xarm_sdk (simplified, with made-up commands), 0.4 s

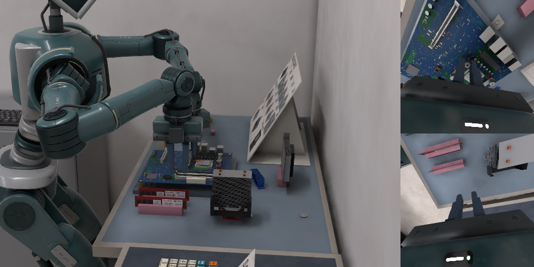R 303 -395 154, 0 0 -100, 96 -27 0, 21. L 388 -62 64, 0 0 -100, 98 21 0, 12. Base. Camera 101 -1721 708, 18 93 -33, 98 -19 0
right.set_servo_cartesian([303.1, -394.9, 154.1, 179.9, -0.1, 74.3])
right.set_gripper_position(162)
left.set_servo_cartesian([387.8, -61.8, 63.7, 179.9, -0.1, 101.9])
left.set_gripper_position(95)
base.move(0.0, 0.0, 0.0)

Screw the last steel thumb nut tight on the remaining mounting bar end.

left.set_servo_cartesian([387.7, -61.9, 63.9, 179.9, -0.1, 101.8])
left.set_gripper_position(210)
base.move(-0.1, -0.1, 0.0)
